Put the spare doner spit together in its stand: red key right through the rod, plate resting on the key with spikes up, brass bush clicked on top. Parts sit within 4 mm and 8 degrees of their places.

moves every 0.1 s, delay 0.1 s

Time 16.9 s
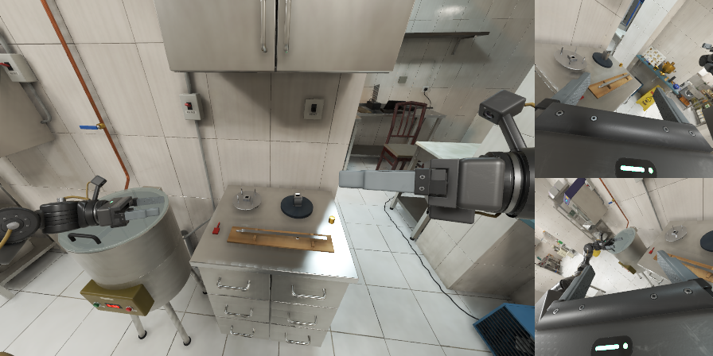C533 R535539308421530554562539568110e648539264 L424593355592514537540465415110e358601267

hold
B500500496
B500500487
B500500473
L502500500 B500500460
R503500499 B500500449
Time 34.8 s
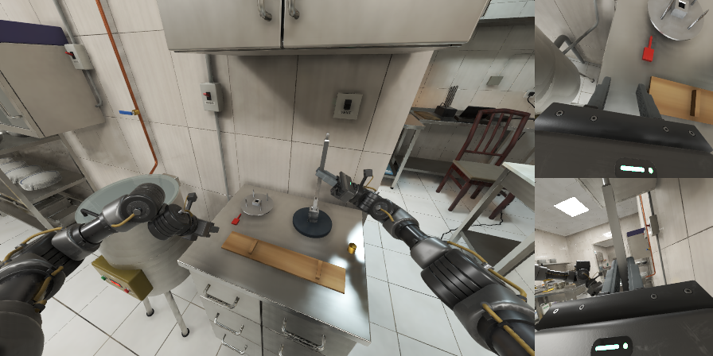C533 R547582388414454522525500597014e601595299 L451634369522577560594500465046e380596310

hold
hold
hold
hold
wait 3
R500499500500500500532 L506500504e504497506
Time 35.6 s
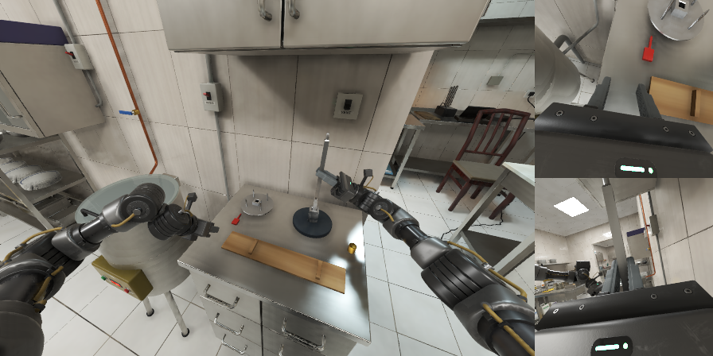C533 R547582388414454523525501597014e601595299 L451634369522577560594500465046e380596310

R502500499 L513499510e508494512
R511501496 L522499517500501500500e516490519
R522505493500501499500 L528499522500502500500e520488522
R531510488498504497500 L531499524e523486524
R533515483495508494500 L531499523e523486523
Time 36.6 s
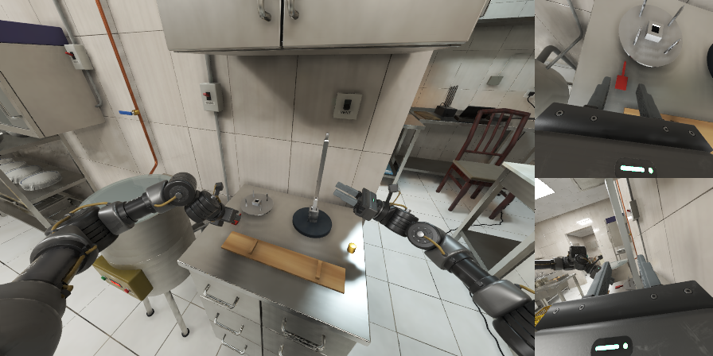C533 R562594376415473546546508589046e626604278 L469633384524577559593500463046e394589325

R511528480491514489500
R512528480491514489500
R512529480490514490500
R512528480490513490500 L499500500
R512528480490513489500
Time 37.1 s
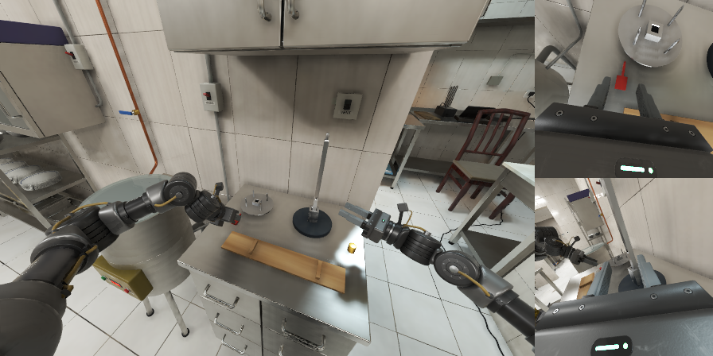C533 R569610366428500570569512571046e640607257 L469633384524577559593500462046e394589325

R513528479490514489500
R513529479490514489500
R513528479490514489500
R513528479490514489503
R514528478490514489500
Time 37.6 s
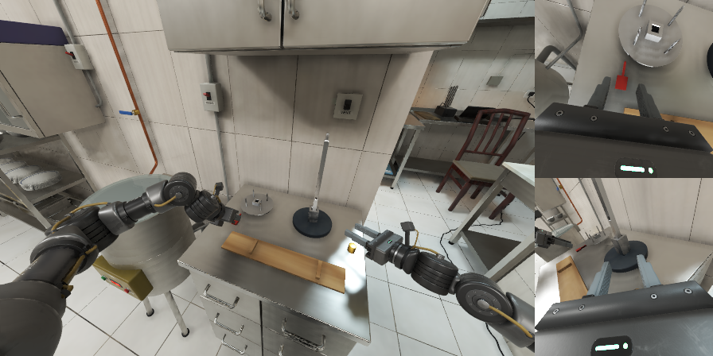C533 R574622356447522582585508553046e645606247 L469633384524577559593500462046e394589325

R514528478490514490500
R512524481491512491500
R510520484492510492500
R506511491
R503505497498503498500
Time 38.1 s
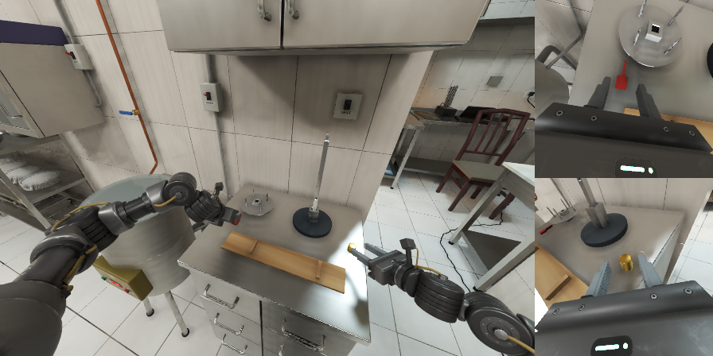C533 R581634347470542586594500533049e647606241 L469633384524577559593500463046e394589325

hold
R500500500500500500500
hold
hold
hold
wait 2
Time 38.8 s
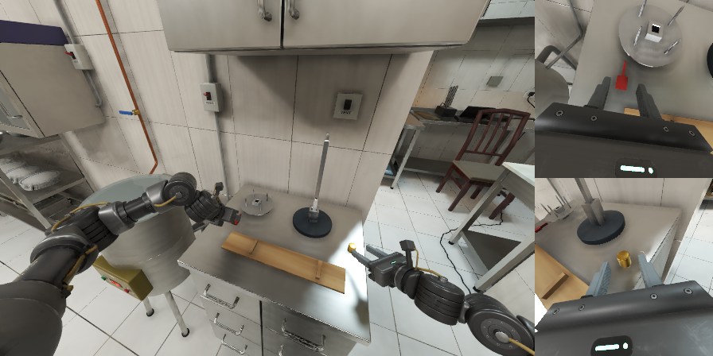C533 R581635346470542586594500533049e647606241 L469633384524577559593500462046e394589325

R500500501
R500501501
hold
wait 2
L501506503
L502512507
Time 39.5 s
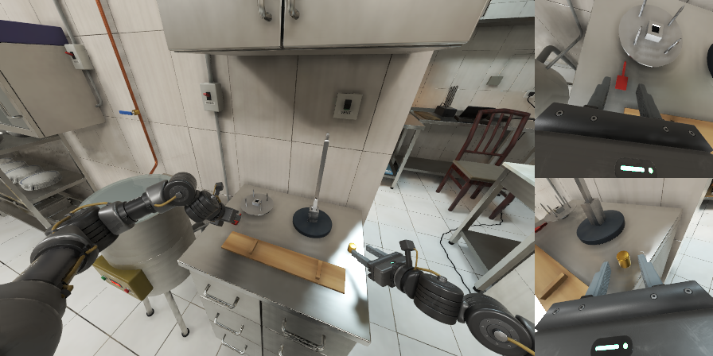C533 R581635347470542586594500533049e647606241 L469634384524577559593500462046e394589325

L503517509
L502517509
L502516507
L502513506501499500500
L502508503
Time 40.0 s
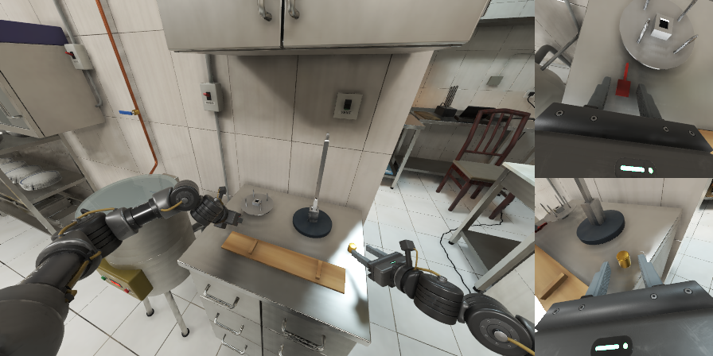C533 R581635347470542586594500533049e647606241 L470642388524577560593500463046e396594324

L501503501
L500500501500500500500
L499500500500500500460
L500499500500500500460
L500499500500500500460
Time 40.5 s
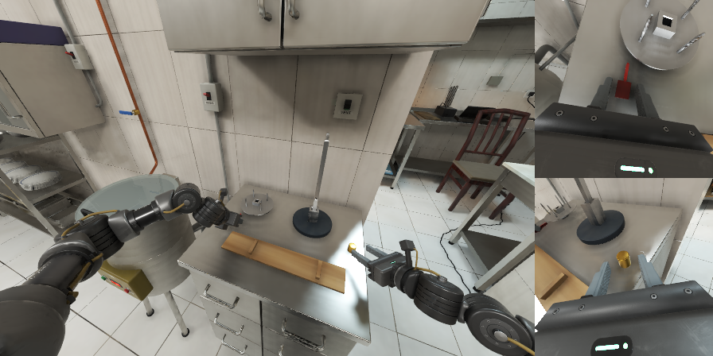C533 R581635347470542586594500533049e647606241 L471643389524577560593500463034e396594324

hold
hold
hold
L500489499
L502477497
L511468490500498500500e510477515
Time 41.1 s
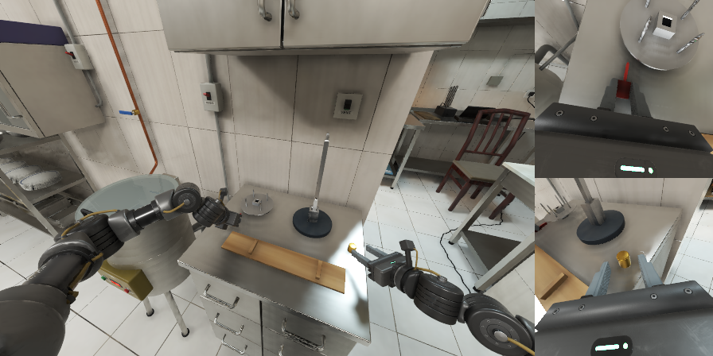C533 R581635347470542586594500533049e647606241 L471640388524576560593500463023e397592325

L522467483500497500500e520465522
L536472482500497500500e532457528
L546479484499497500500e544455530
L552484485e554456527
L553485486500498501500e558454524
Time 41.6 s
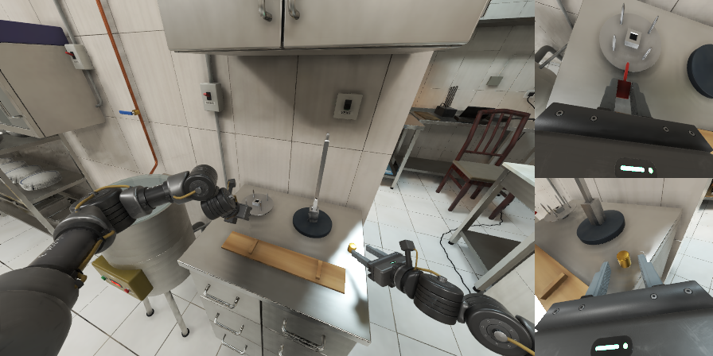C533 R581635347470542586594500533049e647606241 L483628382522576561594499467023e408577335

L553485486500498501500e563452517
L553485485500498500500e565451512
L554485486500498500500e566451504
L553486486500498500500e565453497
L552485486500498500500e566454490
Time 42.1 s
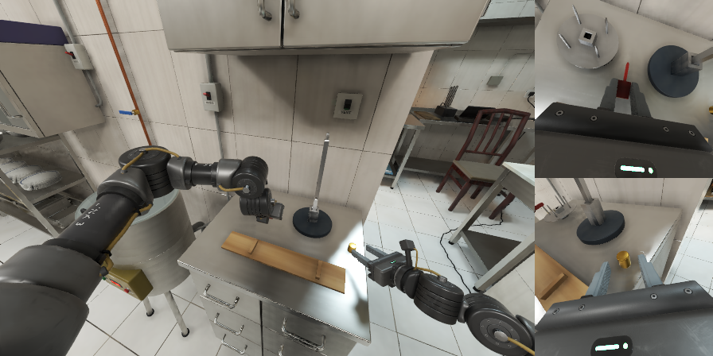C533 R581635347470542586594500533049e647606241 L510621375519576562595500470023e439554342

L553485485500498500500e565456484
L553485485500498500500e564459478
L551485487500498500500e558469476
L544487494e545484480
L534490502500499500500e530495486
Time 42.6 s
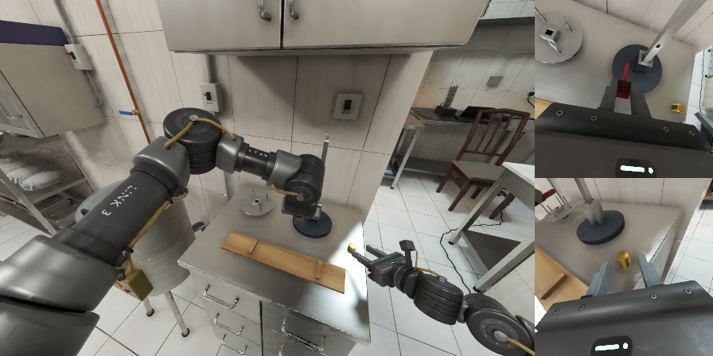C533 R581635347470542586594500533049e647607241 L538613368516576562597501474023e475533332

L521493510e517499492
L512494514
L505496511500500499500
hold
hold
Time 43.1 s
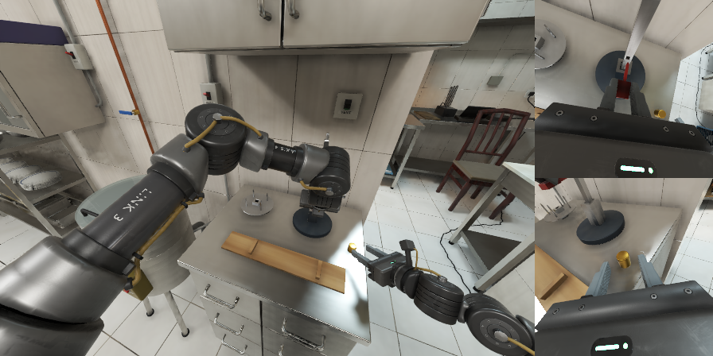C533 R581635347470542586594500533049e647606241 L547610372516577562597500475023e480533329

hold
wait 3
L500500501
L500500503
L500500505
L500500506
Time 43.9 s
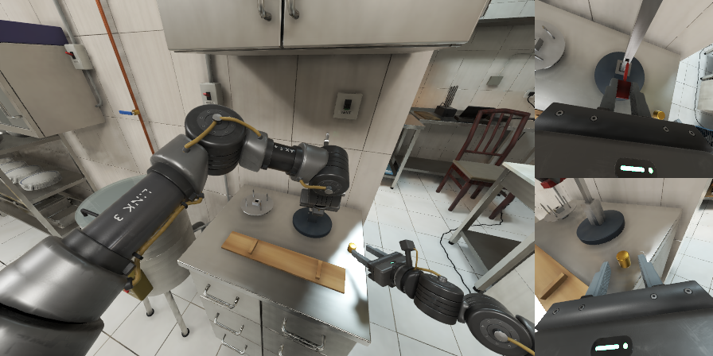C533 R581635347470542586594500533049e647606241 L547610373516577562597500475023e480533330

L500500506
L501500506
L501500506
L502499505
L502499505
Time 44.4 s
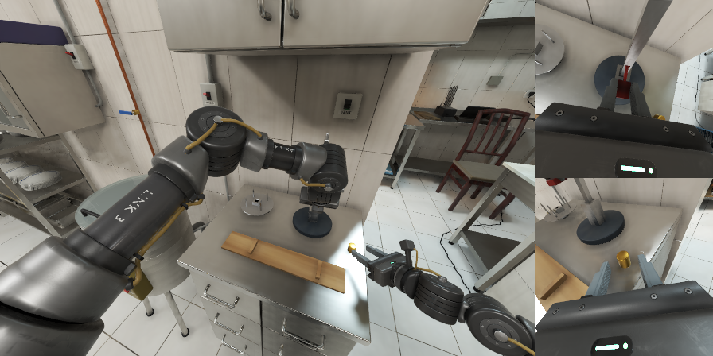C533 R581635347470542586594500533049e647606241 L547610376516577562597500475023e480534330

L501499505
L501500506
L501500506
L502500506
L502499506
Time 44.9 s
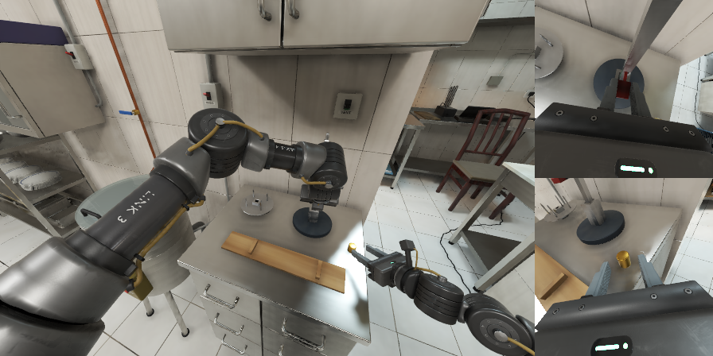C533 R581635347470542586594500533049e647606241 L548610379516577562597500475023e480535330

L502499505
L501499505
L501500505
L501500506
L501500505
